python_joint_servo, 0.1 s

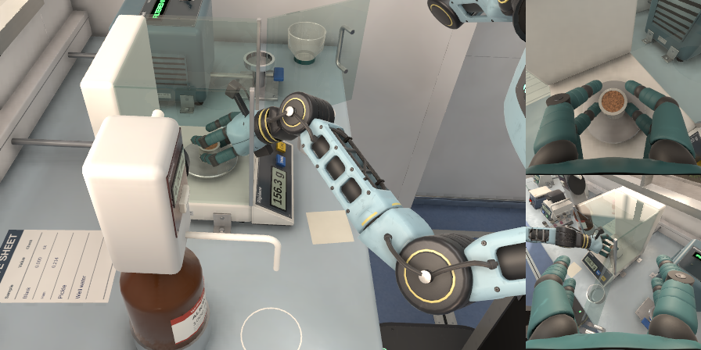R joints 2 57 41 118 -76 91 -115, 440 -343 1231, 55 62 -56, 74 -67 0, 112, tips 19 -66 131, 19 66 131, -19 66 131, -19 -66 131. L joints 42 -7 -58 74 -4 -57 128, 607 -152 983, 76 -34 -56, -45 -89 -7, 29, tips 19 23 131, 19 -23 131, -19 -24 131, -19 25 131. Torso joints 771. Camera 496 521 1555, 1 -72 -70, -100 -4 2
right.servo_j([0.042, 1.003, 0.717, 2.063, -1.320, 1.585, -2.006])
right.gripper.move(0.112)
right.move_thumb(0.019, -0.066, 0.131)
right.move_index(0.019, 0.066, 0.131)
right.move_middle(-0.019, 0.066, 0.131)
right.move_ring(-0.019, -0.066, 0.131)
left.servo_j([0.735, -0.124, -1.018, 1.292, -0.063, -0.996, 2.234])
left.gripper.move(0.029)
left.move_thumb(0.019, 0.023, 0.131)
left.move_index(0.019, -0.023, 0.131)
left.move_middle(-0.019, -0.024, 0.131)
left.move_ring(-0.019, 0.025, 0.131)
torso.move(0.771)

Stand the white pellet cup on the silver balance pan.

right.servo_j([0.043, 1.004, 0.715, 2.062, -1.319, 1.584, -2.006])
left.servo_j([0.735, -0.123, -1.017, 1.290, -0.061, -0.995, 2.233])
left.gripper.move(0.030)
left.move_middle(-0.019, -0.010, 0.128)
left.move_ring(-0.019, 0.010, 0.127)
